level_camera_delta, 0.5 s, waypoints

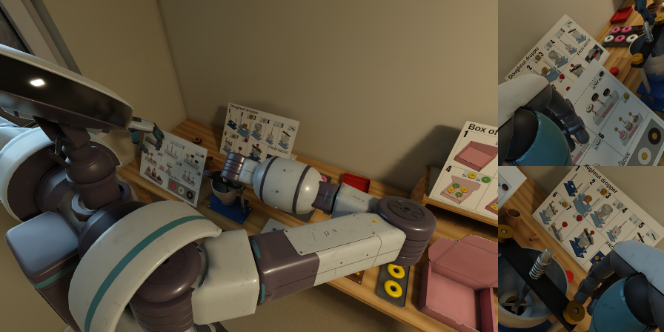R -59 753 649, 1 100 1, 19 -1 98, 36, tips 22 32 153, 31 90 155, 6 86 155. L -454 675 816, 0 100 0, -90 0 -44, 28, tips 21 -34 153, 30 -82 155, 5 -82 155. Base. Camera 1775, -3 70 71, 100 4 0

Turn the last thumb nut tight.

R466500511499500500496t499500500i499494499m500497499 L500500500500500500501t500499500i500500500m500500500 B500500500
